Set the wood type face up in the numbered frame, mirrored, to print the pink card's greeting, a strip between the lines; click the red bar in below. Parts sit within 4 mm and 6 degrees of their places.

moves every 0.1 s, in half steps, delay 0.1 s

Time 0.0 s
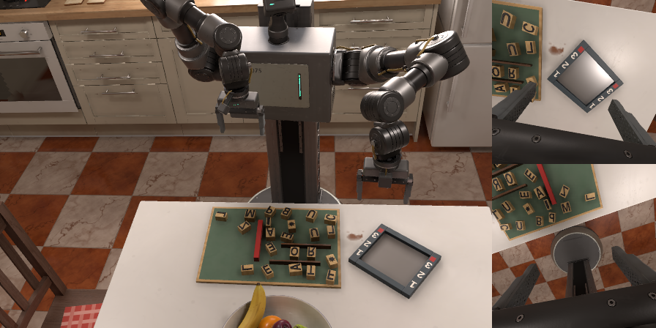C541 R470734552500600500403500523110e424641596 L563756494500600500597500477110e605675538

hold
R500496500 L500496500
R500486500e500486500 L500484500e500486500
R500470500e500470500 L500470500e500470500
R500456500e500456500 L498456500e500456500
R500446502e501452504 L500446502e498450502
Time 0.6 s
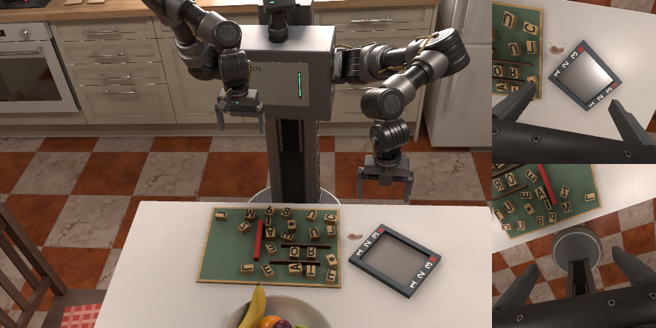C541 R470729552500600500403500523110e424636597 L563752493500600500597500477110e605670538

R500446502e501452506 L500444500e498450502
R500450500e498454502 L500450500e500454500
R498452500e500454500 L500454500e500454500
R500454500e500454500 L500456500e500454500
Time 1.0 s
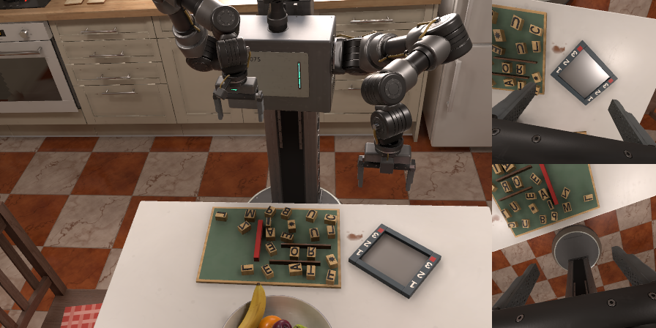C541 R470719552500600500403500523110e424626597 L563742494500600500597500477110e605660538

R500458500e500456500 L500456500e500456500
R500458500e500456500 L498456502e500456500
R500458500e500456498 L500456502e500456500
R500454500e500456500 L500456500e500456500
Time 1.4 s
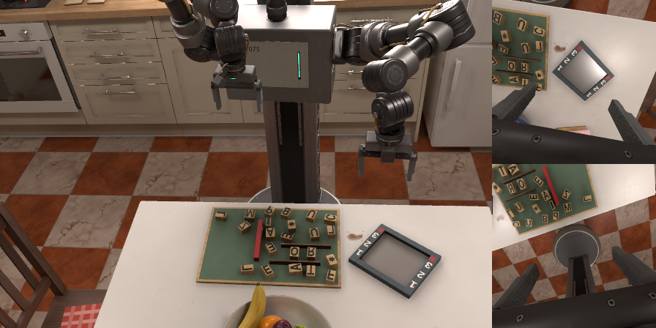C541 R470710552500600500403500523110e424617597 L563733494500600500597500477110e605651538

R500456500e500456500 L500458500e500458500
R500466500e499460496 L500466500e502462498
R498480502e499470492 L500478500e501472496
hold
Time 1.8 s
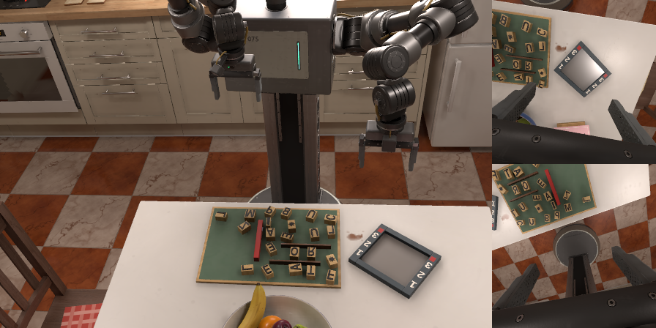C541 R470702552500600500403500523110e424609597 L563725494500600500597500477110e605644538

hold
hold
R500498500
hold
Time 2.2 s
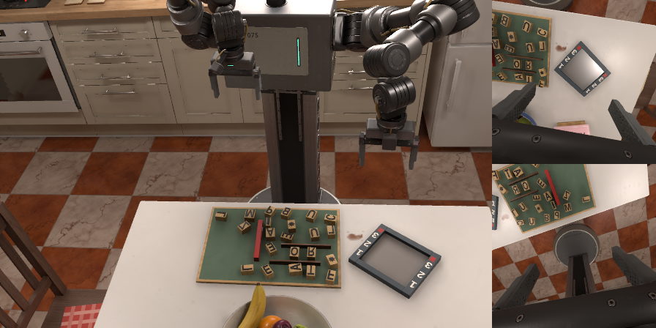C541 R470702552500600500403500523110e424609596 L563725493500600500597500477110e605644538

hold
R494494501
R484488504500502500500
R467484509500506500500
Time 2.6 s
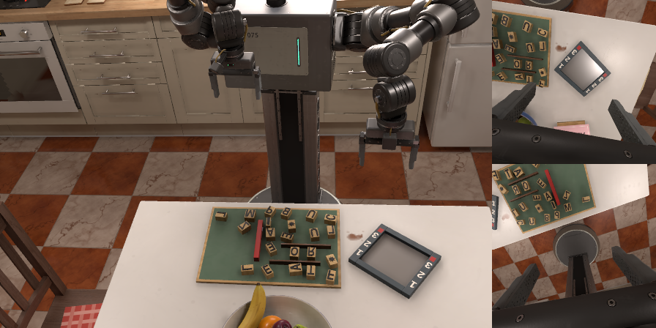C541 R470701552500600500403500523110e423609597 L563725494500600500597500477110e605644538

R450484515500510500500e453500521
R427486523500512500500e427510523
R409488527500516500500e406520524
R393492530500518500500e395528529 L498500500
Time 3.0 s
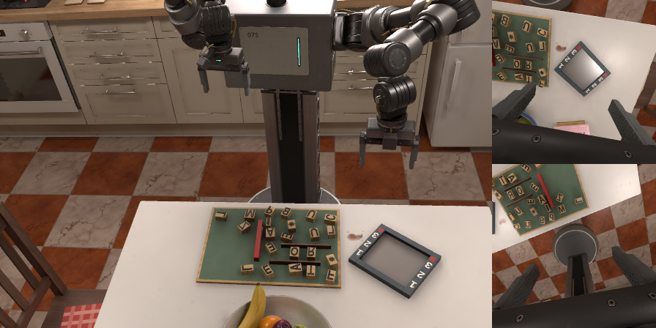C541 R458698556500600500405500530110e409611602 L563725494500600500597500477110e605644538

R385494531500520500500e396532537
R384498533500520502500e399536541
R386502535500520502500e407540544
R391506532500518502500e420536548
